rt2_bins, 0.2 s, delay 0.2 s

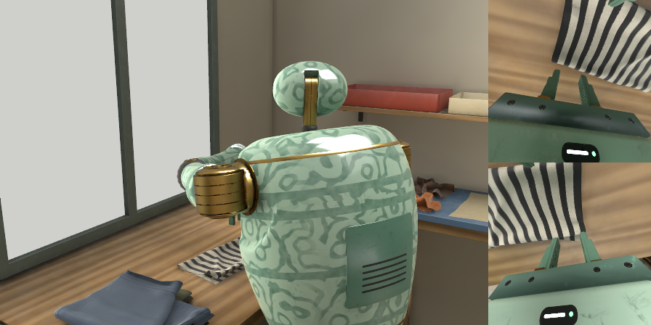R 482 -108 83, 1 0 -100, 40 -92 0, 40. L 591 -62 84, 0 0 -100, -40 91 0, 37. Base. Camera -811 712 685, 84 -48 -25, -50 -87 -1

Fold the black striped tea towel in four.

0 128 128 128 128 128 128 163 128 128 128 128 128 128 170 129 130 126
